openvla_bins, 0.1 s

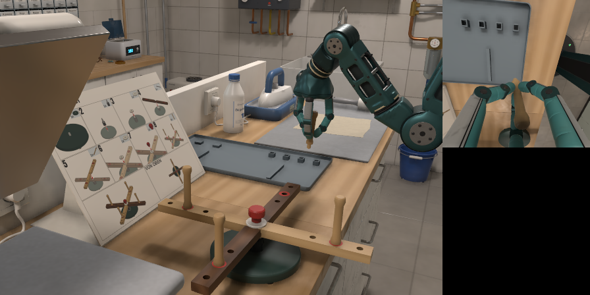R 226 -39 1151, 0 94 34, 60 27 -75, 8, tips 0 -11 152, 11 7 152, -11 7 152. Base. Camera 481, 1 -94 -33

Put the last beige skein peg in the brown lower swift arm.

119 132 108 128 114 123 0 128 128 128 128 128 128 128 128 128 128 128 128
